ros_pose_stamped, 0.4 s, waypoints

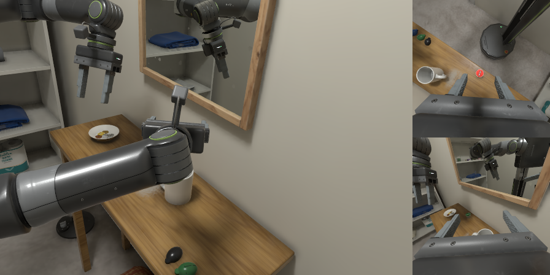R 603 279 280, -6 97 -23, 100 7 0, 100. L 358 410 265, -10 -37 -92, -96 27 0, 63. Camera 677 -289 581, -2 87 -50, 99 7 9
right_pose: {position: {x: 0.6032, y: 0.2788, z: 0.2802}, orientation: {x: -0.538, y: -0.573, z: -0.422, w: 0.452}}
right_gripper: {position: 0.1000}
left_pose: {position: {x: 0.3583, y: 0.4101, z: 0.2650}, orientation: {x: 0.592, y: -0.782, z: 0.118, w: 0.156}}
left_gripper: {position: 0.0630}

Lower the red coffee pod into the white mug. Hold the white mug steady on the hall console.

right_pose: {position: {x: 0.6031, y: 0.2791, z: 0.1826}, orientation: {x: -0.538, y: -0.573, z: -0.422, w: 0.453}}
left_pose: {position: {x: 0.3583, y: 0.4094, z: 0.1669}, orientation: {x: 0.592, y: -0.782, z: 0.119, w: 0.156}}
